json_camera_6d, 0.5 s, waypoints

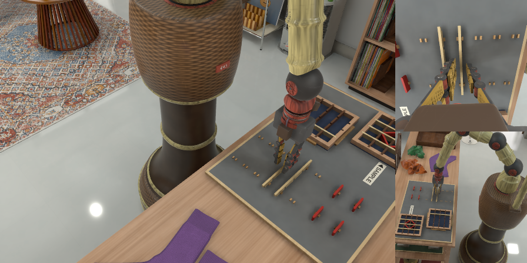R 243 84 1013, 0 71 71, -69 -51 51, 22. Base. Camera 843, 0 -70 -71
{"arm": {"position": [0.243, 0.084, 1.013], "rotation": [-0.720, 0.491, -0.491, -0.694, -0.512, 0.507], "gripper": 0.022}, "base": [0.000, 0.000, 0.000]}

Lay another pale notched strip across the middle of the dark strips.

{"arm": {"position": [0.244, 0.098, 1.028], "rotation": [-0.720, 0.491, -0.490, -0.694, -0.512, 0.506], "gripper": 0.016}, "base": [0.000, 0.000, 0.000]}
